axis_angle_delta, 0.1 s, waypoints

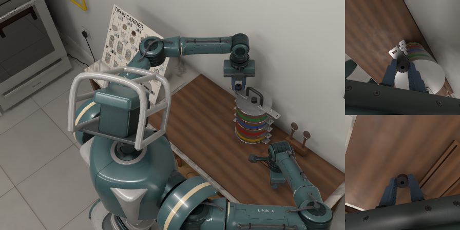R 434 -226 52, 2 0 -100, 71 70 1, 25. L 571 77 231, -1 -1 -100, 67 -74 1, 24. Base. Camera -217 -587 1378, 36 51 -78, 74 -67 -10

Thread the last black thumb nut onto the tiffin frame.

right position: 2.5 2.8 8.9; rotation: -0.03 1.00 -0.04 0.6; gripper: 0.0
left position: 0.1 0.0 0.0; rotation: -0.75 -0.67 -0.03 0.4; gripper: 0.0
base: 0.0 0.0 0.0
